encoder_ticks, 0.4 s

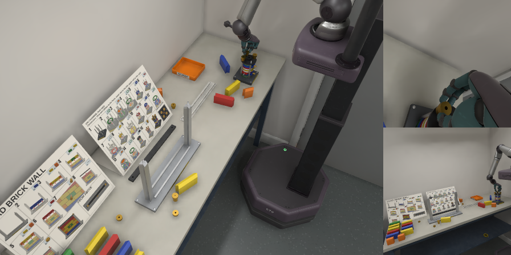R joints 21 72 22 103 94 -58 -8, 433 -122 152, 1 0 -100, -23 -97 0, 16, tips 15 32 124, 24 61 125, 6 64 124, -10 43 56, -22 42 51. Torso joints 979. Base. Camera -60 1314 1258, 33 -56 -76, -86 -51 0
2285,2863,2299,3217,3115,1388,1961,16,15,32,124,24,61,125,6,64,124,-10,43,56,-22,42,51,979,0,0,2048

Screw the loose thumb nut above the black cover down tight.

2369,2926,2375,3017,3477,1248,2087,1,17,52,117,22,53,122,6,56,121,-10,43,56,-21,41,51,979,0,0,2048
